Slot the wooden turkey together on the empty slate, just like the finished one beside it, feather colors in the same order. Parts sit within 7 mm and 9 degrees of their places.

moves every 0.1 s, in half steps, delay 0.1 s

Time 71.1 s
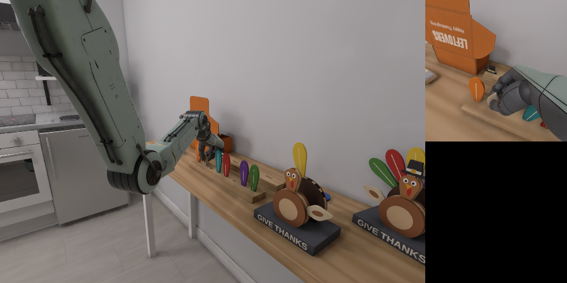C517 R493593494475590534580500560005t520545649i531569650m508568650r487548580e457556372

Rt500502499i500499499m500498499
Rt500507497i499499498m500498498r500500499
Rt501511496i499497498m499496497r500500496
Rt501512496i499495498m499495497
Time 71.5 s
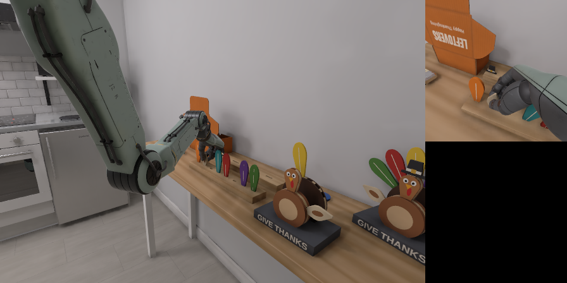C517 R493593493475590534580500560003t520546649i531568650m509567650r487548579e457556372

Rr500500496
Rr500500497
Rr500500497
Rr500500497
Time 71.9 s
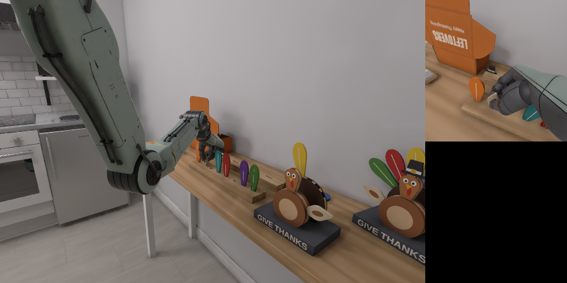C517 R493593494475590534580500560002t520546649i531568650m508567650r487548574e457556372

Rr500501497
R500496500
R500484500r500501497
R500470500
